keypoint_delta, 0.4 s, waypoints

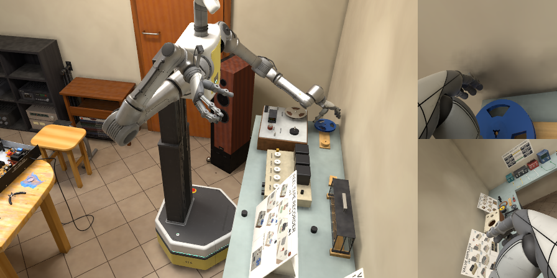R 47 635 1019, 88 39 -28, -36 16 -92, 104, tips 9 -10 133, 25 112 135, 7 113 135, -11 113 131. L 697 1227 1775, 0 100 0, -94 0 -33, 104, tips 7 28 125, 25 -130 124, 7 -130 124, -12 -130 120. Base. Camera 1305, -1 61 79, 100 1 0

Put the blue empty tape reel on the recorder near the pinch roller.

R500500501t500500500 L500529501499501500500500498t500497501i500505502m500502501r500502502 B500500500
